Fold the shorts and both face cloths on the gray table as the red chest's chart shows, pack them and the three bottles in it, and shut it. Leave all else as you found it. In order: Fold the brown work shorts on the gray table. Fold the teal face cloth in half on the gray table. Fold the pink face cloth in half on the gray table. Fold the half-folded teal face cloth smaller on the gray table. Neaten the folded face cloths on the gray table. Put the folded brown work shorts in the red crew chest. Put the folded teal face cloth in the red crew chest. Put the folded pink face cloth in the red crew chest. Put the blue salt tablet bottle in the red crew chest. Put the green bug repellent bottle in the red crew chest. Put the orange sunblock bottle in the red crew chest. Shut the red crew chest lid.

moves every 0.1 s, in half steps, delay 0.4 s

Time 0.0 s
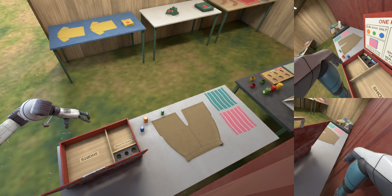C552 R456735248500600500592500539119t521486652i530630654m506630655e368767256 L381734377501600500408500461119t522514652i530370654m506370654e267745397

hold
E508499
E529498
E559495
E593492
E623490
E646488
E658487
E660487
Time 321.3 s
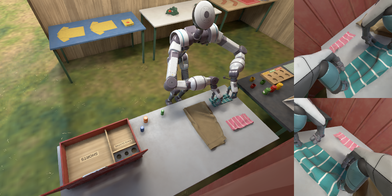C552 R686829504500600500556500417048t522526653i530594654m506593654e556771506 L731829522500600500476501597039t522470653i529411655m506411654e782777649

R482456492 L519456506
R485464494t500499500 L517464507
R488472493 L513472505
R493486496 L508486502
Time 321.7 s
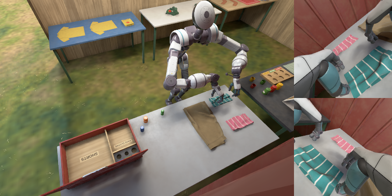C552 R683817502500600500556500417069t521514653i530603655m506603655e553763504 L734817523500600499476501597066t521485653i530399655m506399655e785770650

hold
hold
hold
R505510503t500503500i500497500m500498500 L494510499t500498500i500502500m500502500
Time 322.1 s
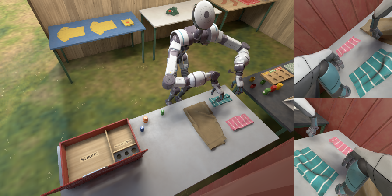C552 R680810501500600500556500417070t521513653i530603655m506603655e550761503 L737810525500600500476501597070t521487653i530397655m506397655e786767652

R510518506t500506500e512506500 L488520498t500493500i500503500
R515530506t500502500i500499500e516510500 L484530496t500497500i500501500m500501500
R518532505t500503500i500497500m500496500 L485532494t500495500i500503500m500504500
R518538505t500504500i500495500m500495500 L483538493t500497500i500505500m500505500e493516492
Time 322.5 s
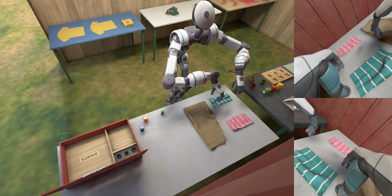C552 R680810501500600500556500417070t521513653i530603655m506603655e550761503 L737810525500600500476500597070t521487653i530397655m506397655e786767652

R517540507m500495500 L483542493t500496500m500505500e492516493
R515544506t500504500i500495500m500496500 L485544494t500501500i500501500m500501500e491520495
R514548508t500504500 L486548497t500493499i500505499m500503499e490524497
R511548504t500512499i500492499m500495499 L488548498t499500500i500502500m500502500
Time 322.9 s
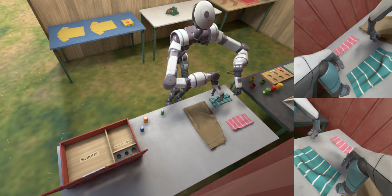C552 R684817503500600500556500417061t522517653i530599655m506599655e554764504 L733817523500600500476500597060t522481653i529401655m506401655e785771650

R510544503t500501500i500499500m500499500 L493544496t500498500m500501500
R505544503i500501500 L495542497t500492500i500506500m500504500
R504540505 L496540500t500501500i501500500m500501500
R502536501e502512505 L496534500t500502500i500499500
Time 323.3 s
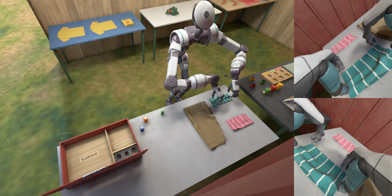C552 R687826504500600500556500417049t522524653i530593654m506594655e557769505 L731826522500600500476500597051t522477653i529406654m506405654e783775649

R500528500 L497528501i500497500
R501514498 L500518500
R499506502
R500500500
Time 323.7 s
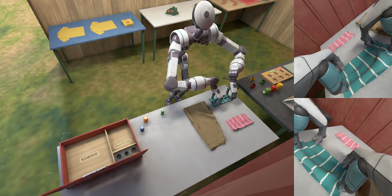C552 R688834504500600500556500417051t522523653i530594654m506594655e558773507 L730834522500600500476500597049t521476653i530407655m506407654e781779649

hold
hold
hold
R500502500 L500502500
L500504500
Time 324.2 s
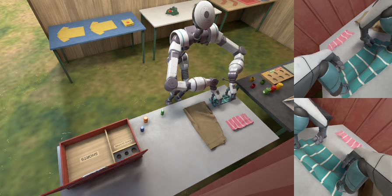C552 R688836504500600500556500417051t522522653i530594654m506594655e558774507 L730836522500600500476500597052t521478653i530406655m506406654e780780649

R500504500
R500504500 L500504500
R500506500 L500506500
Rt500498500i500502500m500502500 Lt500501500i500498500m500498500
R499506502t500496500i500504500m500504500 L501504503t500503500i500496500m500496500
R498504503t500497500i500503500m500503500 L500504504t500502500i500497500
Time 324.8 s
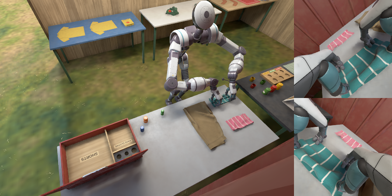C552 R688837504500600500556500417051t522522653i530594654m506594655e558774507 L730837522500600500476501597052t521479653i530406655m506406654e780780649

R495504504t500493500i499506500m500506500 L499504506t500506500i500494500m500494500
R495504504t500496500i499503500m499503500 L499504506t500504500i500497500m500496500
R496504507t500492500i499506500m499506500 L499504506t500508500i500494500m500493500
R496504507t500495500i500503500m500503500 L499504506t500505500i501497500m500496501
R497504505t500492500i500506500m500507500 L499504506t501508500i501494500m500493501
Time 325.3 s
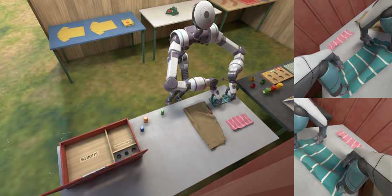C552 R687837505500600500556500417057t521520653i530597654m506597654e557774507 L729837523500600500476501597057t521480653i530403654m506402654e780780650

R495504504i501504500m500504500 L497504505m500496501
R497504505t500491500i501507500m500507500 L496504507t500509500i500496500m500493500
R497506505t500494500i501505500 L498506508t500506500i499500500
R497504505t501491500i500507500m500508500 L498506508t500509500i499498500m500491500
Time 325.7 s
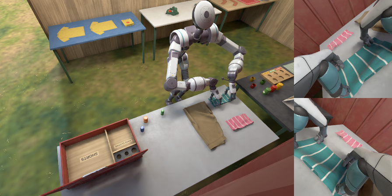C552 R687837506500600500556500417067t521515653i529602654m505602654e557775507 L729837524501600499476501597067t521485653i530398654m506398654e781780651

R495504504t501491500i500507500m500508500 L499504506t500508500i500497500m500491500
R498504503t501491500m500507500 Li500497500
R499504502i500499500 Lt500501500m500495501
Rt500505500i500496500m500499500 Lt500495500i500503500m500501500
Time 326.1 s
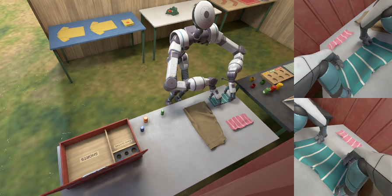C552 R686837507500600500556500417080t521508653i530609654m506608654e556775508 L729837525501600499476501597080t522493653i530394654m506392654e781779652

Rt500518500i500489500m500494500 Lt500487500i500507500m500505500
Rt501529499i499484500m500490500 Lt500497500i500499500m500503500
Rt501529498i499483500m500488500 Lt500496500i500503500
Rt501517498i500488499m500489500 Lt500492500i500507500m500505500
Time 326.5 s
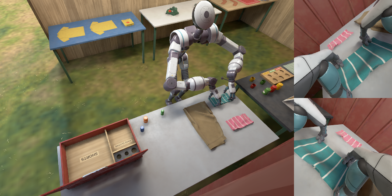C552 R686837507500600500556500417092t522501653i530612654m506613654e556775508 L729837526501600499476501597089t521498653i530391654m506386654e781779652

Rt500506499i500491499m500490500 Lt500490500i500509500
Rt499499500m500491500 Lt500494500i500506500
Rm500493500 Lt500496500i500505500m500504501
Lt500499500m500504501
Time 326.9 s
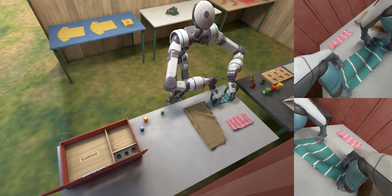C552 R686837507500600500556500417045t523532652i529595654m506600654e556775508 L729837525501600499476501597076t522489653i530396655m506390654e781779652

Rt500498501m500497501
Rt500497501i500500501 Li500502500m500503500
hold
hold
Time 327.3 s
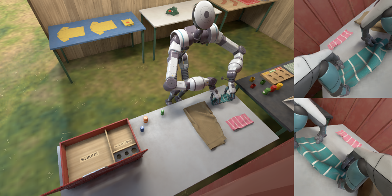C552 R686837507500600500556500417039t522531652i530590654m506591653e556775508 L729837525500600499476501597064t522482653i530402655m506395654e781779652

R500504500i500499500m500498500 Li500501500
R500500500 L502500501
R500488500m500499500 L502488501
R498474499 L502474501m500501500
R497458496t500498500i500501500m500501500 L503458499t500501500i500496500m500503500
R495452497t500494500i500504500m500505500 L504452500t500505500i500493500m500499500
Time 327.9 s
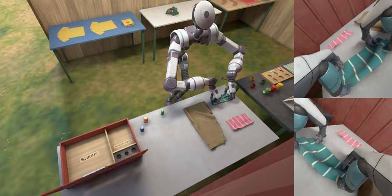C552 R686837507500600500556500417040t522529653i529589654m506589654e556775508 L729837525500600499476501597061t522482653i530404655m506397654e781779652

R494446494t500491500i500507500m500508500e495470488 L509448500t500508500i500490500m500495500
R492446493t500489500i500510500m500510500e493466487 L512446500t500510500i500489500m500491500
R488446489t500489500i500511500m500511500e488466489 L516446500
R486448488t500489500i500511500m500511500 L519448499i500496500
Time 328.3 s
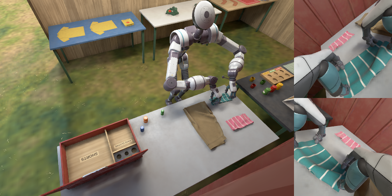C552 R685831507500600500556500417041t521528653i529589654m506589654e556773507 L729831526500600500476501597061t522482653i530403655m506399654e782778652

R485450487t500490500i500510500m500510500 L522450498
R485456487 L522456498
R485464487 L520464497
R487474490 L517474498
